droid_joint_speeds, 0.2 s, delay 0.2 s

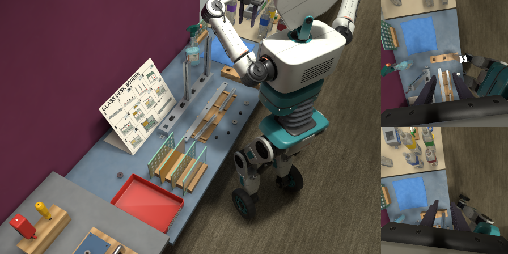R joints 120 53 -94 95 -70 108 -60, 440 -290 1118, 0 0 -100, -97 -25 0, 39. L joints 122 11 -92 82 121 -98 13, 417 3 1135, 0 0 -100, -86 -51 0, 52. Torso joints 353. Base. Camera -737 989 2108, 56 -31 -77, -50 -87 -1

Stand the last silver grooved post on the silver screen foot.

[0.00, -0.02, 0.00, -0.01, 0.00, 0.00, 0.00, 0.70, -0.02, -0.33, 0.03, 0.12, 0.02, 0.22, 0.39, 0.59, -0.002, 0.000, 0.000, 0.00]
